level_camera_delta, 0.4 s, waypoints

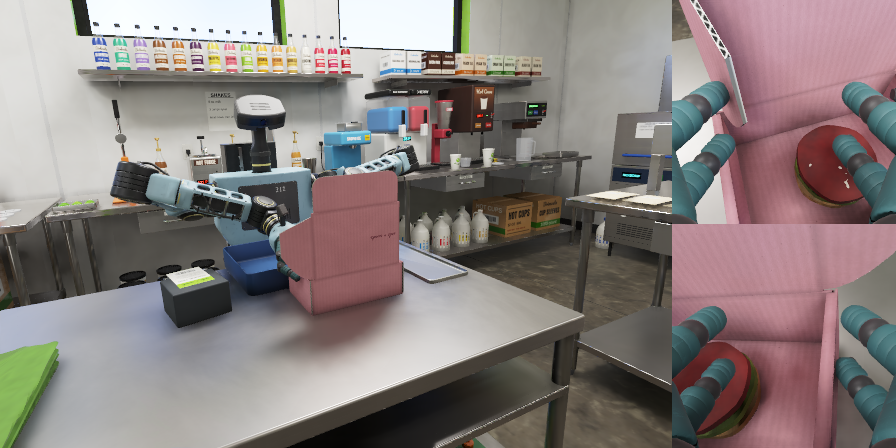R -71 293 846, 60 41 -69, -80 22 -56, 66, tips 19 -41 131, 19 41 131, -19 41 131, -19 -41 131. L 63 242 918, 10 41 -91, -99 0 -11, 65, tips 19 41 132, 19 -39 131, -19 -40 131, -19 41 131. Base. Camera 390, -1 24 97, 100 5 0

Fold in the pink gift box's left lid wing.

R500500501500500500501t500500500i500500500m500495500r500500500 L538500511500505500496i500503499m500500500r500500500 B500500500
